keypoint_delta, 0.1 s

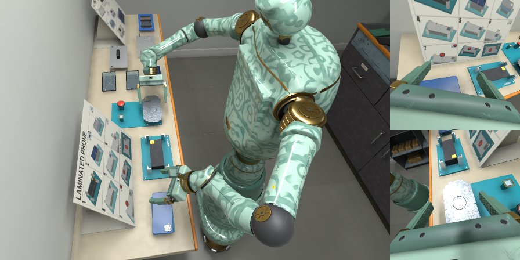R -135 951 939, 12 68 -72, -99 0 -16, 110. L -65 883 456, -77 61 19, 24 0 97, 110. Base. Camera 1035, 5 78 63, 100 -7 0

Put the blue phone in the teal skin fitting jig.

R501500500499501500499501500 L502512509472501469519501461 B500500500
